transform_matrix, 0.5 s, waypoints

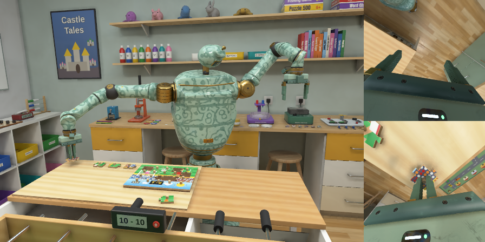R 137 -776 56, 1 0 -100, 55 -83 0, 10. L 353 414 359, 0 0 -100, 0 100 0, 110. Base. Camera 1667 -394 555, -97 15 -21, 16 99 -2
right matrix: 0.835 0.551 0.008 0.137 0.551 -0.835 0.001 -0.776 0.007 0.003 -1.000 0.056; gripper: 0.010
left matrix: -1.000 0.000 -0.001 0.353 0.000 1.000 0.001 0.414 0.001 0.001 -1.000 0.359; gripper: 0.110
base: 0.000 0.000 0.000

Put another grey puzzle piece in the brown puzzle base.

right matrix: 0.993 0.122 0.006 0.236 0.122 -0.993 0.007 -0.625 0.007 -0.007 -1.000 0.072; gripper: 0.000
left matrix: -1.000 0.000 -0.001 0.353 0.000 1.000 0.000 0.415 0.001 0.000 -1.000 0.359
